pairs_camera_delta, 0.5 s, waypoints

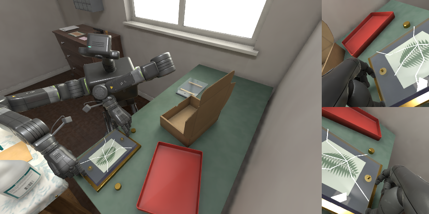R -335 253 598, 8 70 71, 78 40 -48, 37, tips 13 11 124, 15 83 125, 6 44 74, -10 40 66, -21 39 60. L -194 127 733, -1 78 63, -81 -38 45, 37, tips 14 -11 124, 15 -83 125, 6 -43 75, -10 -40 66, -22 -39 59. Base. Camera 605, -1 -73 -68

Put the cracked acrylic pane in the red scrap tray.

R: position x=+5 y=-6 z=+1 grip=+1 thumb thumb_x=+4 thumb_y=-1 thumb_z=+1 index index_x=+0 index_y=+0 index_z=+0 middle middle_x=+0 middle_y=+0 middle_z=+0 ring ring_x=+0 ring_y=+0 ring_z=+0 little little_x=+0 little_y=+0 little_z=+0 | L: position x=-4 y=+1 z=-8 rotation rx=-0.1 ry=-0.1 rz=+0.1 grip=+1 thumb thumb_x=+3 thumb_y=+0 thumb_z=+0 index index_x=+0 index_y=+0 index_z=+0 middle middle_x=+0 middle_y=+0 middle_z=+0 ring ring_x=+0 ring_y=+0 ring_z=+0 little little_x=+0 little_y=+0 little_z=-1 | base forward=+0 left=+0 turn_left=+0.0
